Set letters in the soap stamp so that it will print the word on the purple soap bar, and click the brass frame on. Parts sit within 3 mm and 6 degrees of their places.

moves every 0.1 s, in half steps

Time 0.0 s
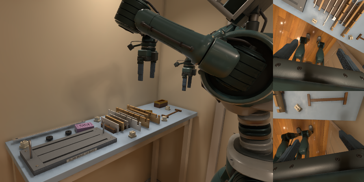C513 R580560519500600499550500587110e644465513 L514537457500600499549500587110e497481384

hold
B503502502
B509506506
B519513511
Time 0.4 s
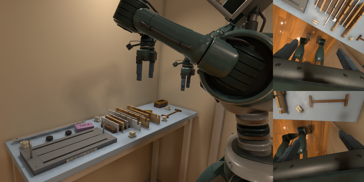C513 R577560518500600499549501587110e642465513 L511537456500600499548501588110e496481383

B528520517
B536525522
B543530526
B548533529
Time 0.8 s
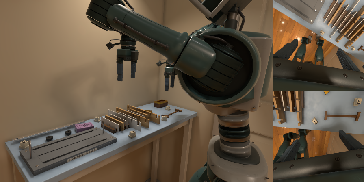C513 R549560514500600499543501590110e618465514 L488537447500600499542501591110e480481375

B551536531
B553537532
B553537532
B550536531
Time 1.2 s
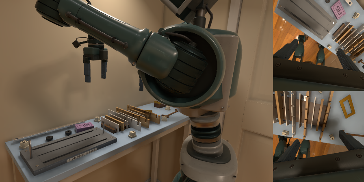C513 R511560506500600499534500594110e580465512 L456537433500600500533500594110e456481361

B547534529
B541529525
B535524521
B526518516
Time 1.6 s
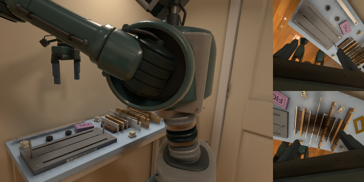C513 R483560497501600500527500596110e550465507 L434537420500600500526500597110e437481347

B518512511
B508505505
hold
hold
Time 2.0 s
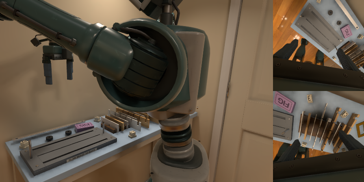C513 R479560495501600500526500597110e542465506 L430537418500600500525500597110e433481344

Re505510507 B500500500
Re514534523
Re522558535
Re522570538
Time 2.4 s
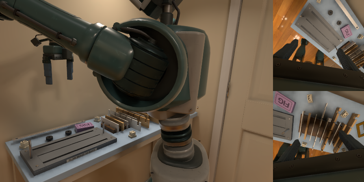C513 R478560495500600499526500597110e545472510 L430537418500600500525500597110e433481344

Re519574536
Re516576533
Re512580529
Re507582525
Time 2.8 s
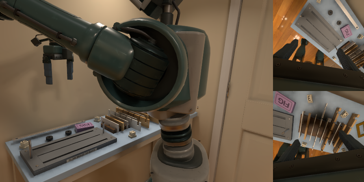C513 R478560495500600500526500597110e548488517 L430537418500600500525500597110e433481344

R503502500e506584521
Re502578515
Re496568510
Re496554507
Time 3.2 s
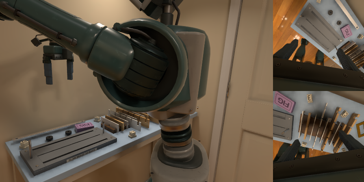C513 R478560495500600500526500597110e549504521 L430537418500600500525500597110e433481344

hold
Re496522505
hold
hold
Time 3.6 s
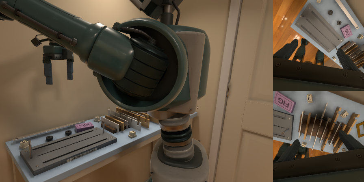C513 R478560495500600500526500597110e549510521 L430537418500600500525500597110e433481344

hold
Re499510502
hold
hold
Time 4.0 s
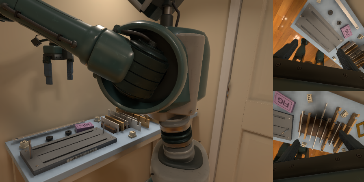C513 R478560495500600500526500597110e549511521 L430537418500600500525500597110e433481344

hold
hold
hold
R500500500498500499500
R500502500498500499460 L500500497
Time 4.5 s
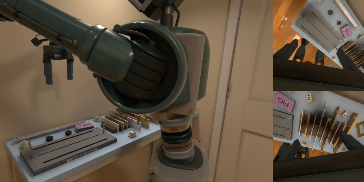C513 R478560495501600499526501597110e548511521 L430537418500600500525500597110e433481344

R500512500500506500460e502498501 L502500489
R500526500500512500460e503496500 L504500474
R498548499500522500460e502500501 L510500450
R495570496500530500460e493512502 L514500427
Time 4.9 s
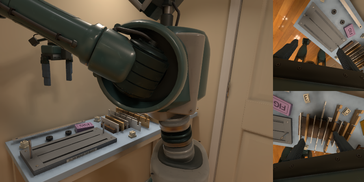C513 R478568495501600499537501593075e549511521 L431537410500600500525500597110e432481338

R482582487502536501460e473538506 L518500407
R466580472502538501467e449562506 L520500395
R446562455502538501500e421540508 L519500394
R430538443502538501500e401534503 L518500398
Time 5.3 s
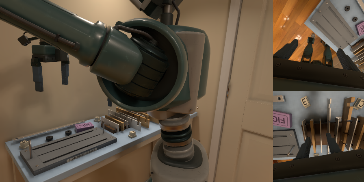C513 R471582489500600499560501580039e540520522 L435537389500600500525500597110e434481317

R415522430503544500500e378538496 L516498413500500500500
R413508429501542498500 L513500431
R419500431500540500500 L508500454
R421500433500538500500 L508500473
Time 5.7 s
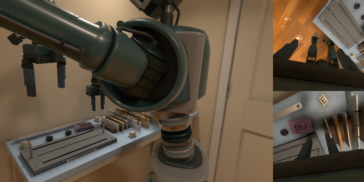C513 R452584473500600500581499558038e515529519 L438537376500600500525500597110e439483301

R421500433500538500500 L502500489
R418498433500540503500
R418498430500540503500
R418498430499540502500e410510442
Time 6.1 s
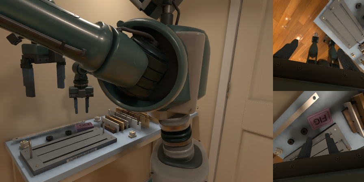C513 R435584459500600500594500533038e494535509 L438537375500600500525500597110e440484300

R419500431500540500500e412500436
R416500432502540501500e419498431
R421500433502538501500e427498428
R421498433500538503500 L501500498
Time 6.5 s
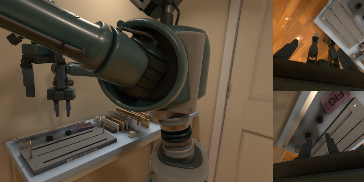C513 R418584444501600501600499504038e476535495 L438537375500600500525500597110e440483300

R419498431499538502500
R418498433499538502500
R418502433500536503500
R419506434500530503500
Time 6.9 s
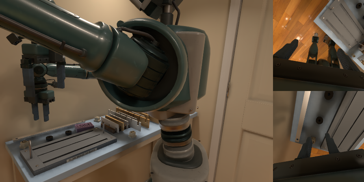C513 R400584430500600501597500477038e463533475 L438537375500600500525500597110e440483300

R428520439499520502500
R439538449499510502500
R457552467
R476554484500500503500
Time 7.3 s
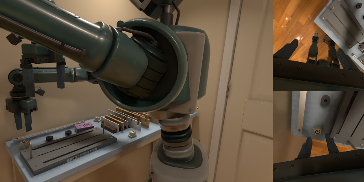C513 R389592420501600500595499470038e457532453 L438537375500600500525500597110e440483300

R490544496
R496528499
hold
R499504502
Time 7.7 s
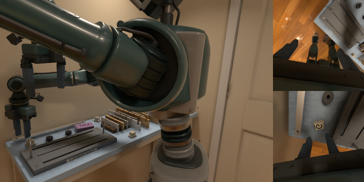C513 R389597419500600500595500470038e457534449 L438537375500600500525500597110e440484300

hold
hold
R506500508
R514502518500502500500
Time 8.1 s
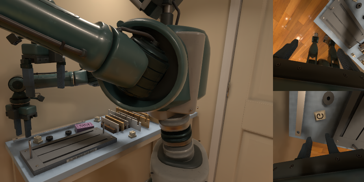C513 R389597421500600500595500470038e457534451 L438537375500600500525500597110e440484300

R522502533500504500500
R528504541501506498500
R530504542500506497500
R526502537498504499500
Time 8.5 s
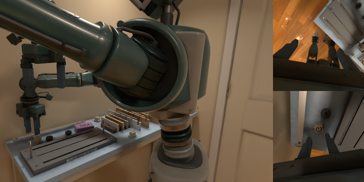C513 R395598429500600500594500466038e460538463 L438537375500600500525500597110e440484300

R519502524
R511502515
hold
hold
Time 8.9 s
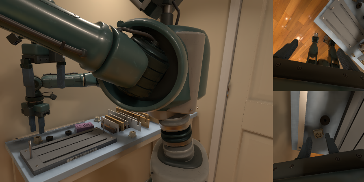C513 R397598432500600500594500466038e463539468 L438537375500600500525500597110e440484300

hold
hold
hold
R498500499
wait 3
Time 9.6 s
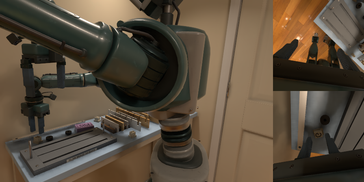C513 R397598431500600500594500466038e462539468 L438537375500600500525500597110e440484300

R500508500
R500518500
R500532500
R500538500
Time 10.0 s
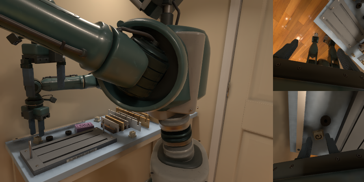C513 R397603432500600500594500466038e463541467 L438537375500600500525500597110e440484300

R500532500
R500520500
R500510500
hold
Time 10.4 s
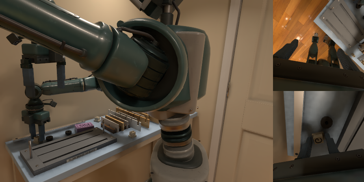C513 R397606431500600500594500466038e463543466 L438537375500600500525500597110e440484300

hold
R500500500502500501462
hold
hold
hold
